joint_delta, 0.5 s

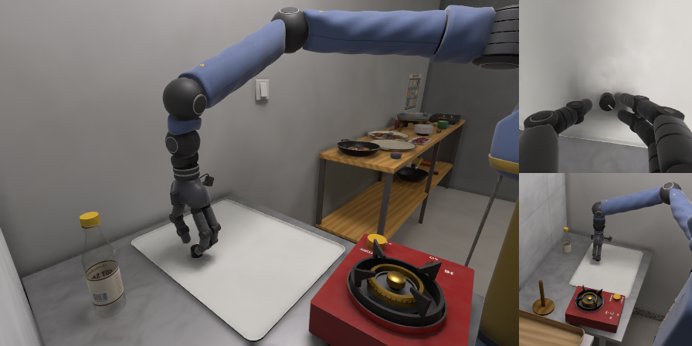R joints 100 49 -125 78 -65 12 7, 841 -536 46, -1 0 -100, -39 92 0, 43, tips 0 -34 177, 15 32 178, -15 32 178. Torso joints 617. Base. Camera 1019 71 446, -50 -80 -33, -85 53 -1

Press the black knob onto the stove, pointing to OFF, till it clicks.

R487498502495510495500488t500505499i500495500m500495500 B500500500
